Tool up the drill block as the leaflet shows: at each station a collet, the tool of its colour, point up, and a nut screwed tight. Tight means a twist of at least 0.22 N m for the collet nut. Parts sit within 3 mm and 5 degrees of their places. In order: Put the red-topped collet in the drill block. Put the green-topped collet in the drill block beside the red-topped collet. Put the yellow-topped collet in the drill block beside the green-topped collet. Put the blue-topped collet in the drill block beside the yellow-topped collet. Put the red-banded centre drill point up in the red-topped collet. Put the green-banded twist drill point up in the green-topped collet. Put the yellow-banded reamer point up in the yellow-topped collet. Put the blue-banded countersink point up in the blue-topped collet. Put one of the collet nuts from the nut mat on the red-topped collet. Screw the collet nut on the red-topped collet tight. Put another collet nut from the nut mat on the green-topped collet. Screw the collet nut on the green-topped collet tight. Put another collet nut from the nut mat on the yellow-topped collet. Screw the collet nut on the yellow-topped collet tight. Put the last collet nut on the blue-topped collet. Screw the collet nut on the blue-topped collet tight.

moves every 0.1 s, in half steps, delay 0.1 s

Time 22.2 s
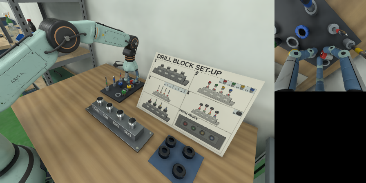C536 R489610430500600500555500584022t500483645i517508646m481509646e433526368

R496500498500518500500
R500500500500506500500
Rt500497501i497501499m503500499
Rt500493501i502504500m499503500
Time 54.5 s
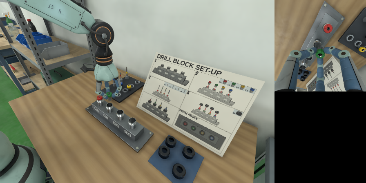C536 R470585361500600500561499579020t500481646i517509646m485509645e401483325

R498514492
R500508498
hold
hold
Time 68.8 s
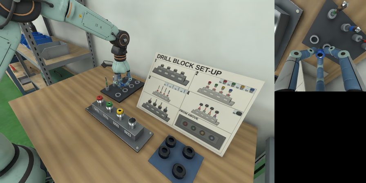C536 R480598399500600501555499584020t500482646i516509646m484509646e421499347

R527474398
R527476400
R527476398
R527476398
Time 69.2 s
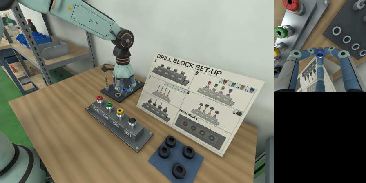C536 R486592377500600501555499584020t500482646i516509646m484509646e419493337

R527474398
R527474398
R527476398
R527476400
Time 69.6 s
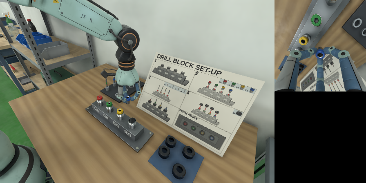C536 R492587355500600501555500584020t500482646i516509646m484509646e417490329

R525480411
R520484423
R513500447
R509514472
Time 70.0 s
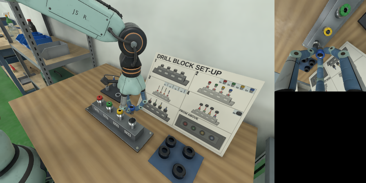C536 R496584338500600500555500584020t500482646i516509646m484509646e417489324

R503516490
R502510498
hold
hold
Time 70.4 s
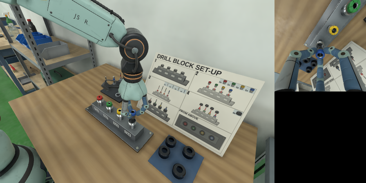C536 R497587337500600500555500584020t500482646i516509646m484509646e419489324

hold
R498506500t500511495i485492492m513491493
R496512498
R496518498
R498522498
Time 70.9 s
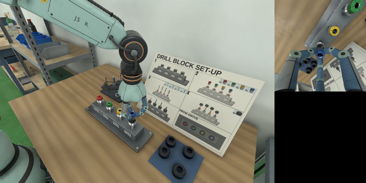C536 R496589337500600500555500584020t500482646i516509646m484509646e419490324

R500524500
R500522500
R500516500
R500510500
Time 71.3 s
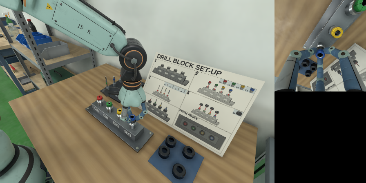C536 R496594337500600500555500584020t500482646i515509646m484509646e421491325

R500508500
R500506500t500508496i489494494m510493495
Rt500503499i496498499m503498499
R500502500t500499500i501501500m499501500
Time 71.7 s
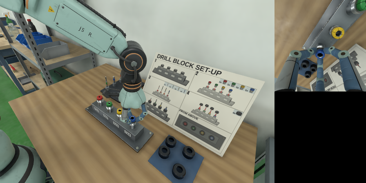C536 R496595337500600500555500584021t500481646i516509646m484509646e421491325

Rt500497500i503502500m497502500
R500502500t500495500i504502500m496502500
hold
Rt500497500i503502500
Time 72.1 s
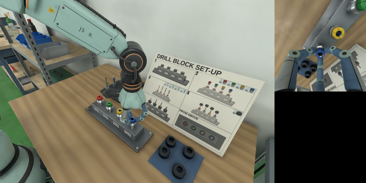C536 R496595337500600500555500584029t500477646i519511646m480511646e421491325

R500498500t500498500i502501500m498501500
R498484502i502501500m498501500
R498470506i501500500m499501500
R493468528500496500500
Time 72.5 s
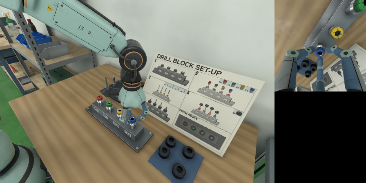C536 R496592337500600500555500584034t500475646i522512646m478512646e420490325

R489474555500494500500
R482484581500494500500i499500500m501500500
R477492599500492500500t500504500i497498500m503498500
R476494607500490500500t500500501i499500500m501500500
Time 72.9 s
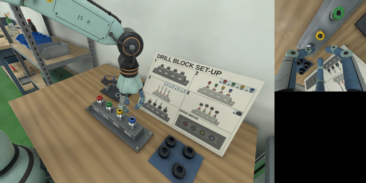C536 R492588353500600499550501586032t500476646i521512646m479512646e417490329

R476496609502490500500t500503500i497498500m503498500
R476496607502492500500t500501500i499500500m501499500
R476494607502492502500
R476494609502490502500t500505500i497498500m503498500
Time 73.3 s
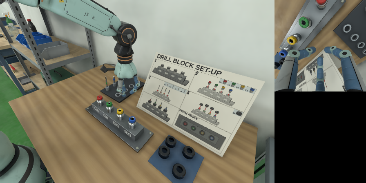C536 R487587377500600499544501590028t500478646i519511646m481511646e418492336

R476494611502490500500t500501500i500499500m501500500
R474496612502490500500i499499500m501500500
R474496610500492500500t500501500m501500500
R476494609500492500500i499500500
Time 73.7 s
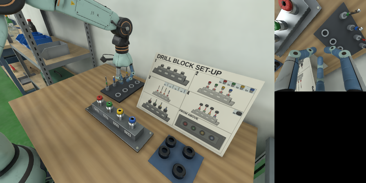C536 R482586401500600499538501592025t500479646i518510646m482510646e420498346

R476494611502490500500
R476496609502490500500m501499500
R476498607502490500500
R479504599502492500500t500501500
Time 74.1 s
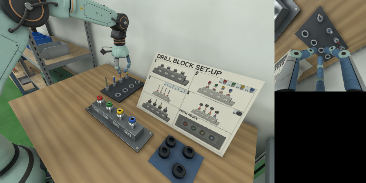C536 R476585425500600499531501595022t500481646i517510646m484510646e422508359

R481512587502494500500
R487524557502496500500
R493532526502496500500t500502500i497498500m502499500
R500526508t500501500i499500500m501500500
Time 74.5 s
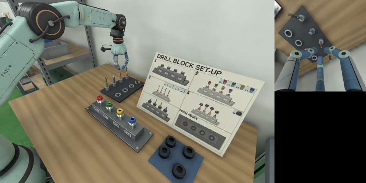C536 R473589438500600500528500596021t500483646i517510646m484509646e423517368

R500512500i499500500
R500504498t500501500i499500500m501499500
hold
hold
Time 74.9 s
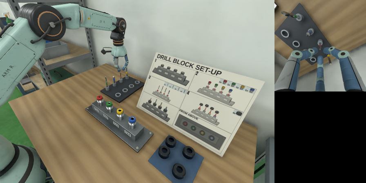C536 R473591438500600500527500596017t500484646i515509646m486508646e423517368

Ri499499500
Rt500499500
hold
R500502500
R502506500
R502512500
R502522500
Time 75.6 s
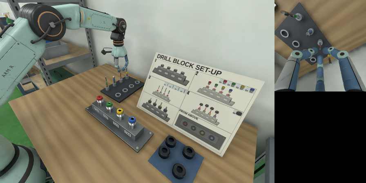C536 R474592438500600500527500596017t500483646i514508646m486508646e423517368

R500530500
R500534500
R500532500
R500526500
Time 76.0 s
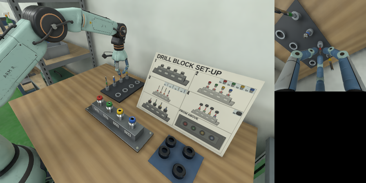C536 R474599438500600500527500596017t500483646i514508646m486508646e424519369

R500520498t500505500i497498500m504498500
R500514498
R500508500i496498500
Rt500505500i496498500m504498500
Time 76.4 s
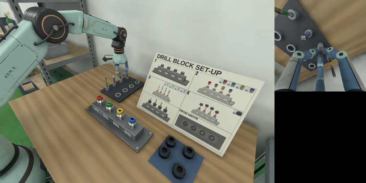C536 R474602438500600500527500596009t500488646i512507646m489506646e424519369

Ri496498500m504498500
Rt500505500i496498500m504498500
Rt500505500i496497500m504498500
R500498500t500502499i497498498m503498498
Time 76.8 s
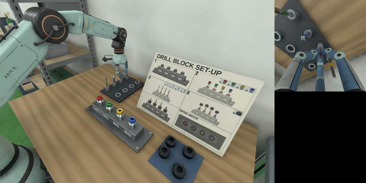C536 R474602438500600500527500596003t500492647i509505647m491505647e424519369

R500486500t500504497i494496496m506496496
R500470500
R497456490i495497497m505497497
R495450474
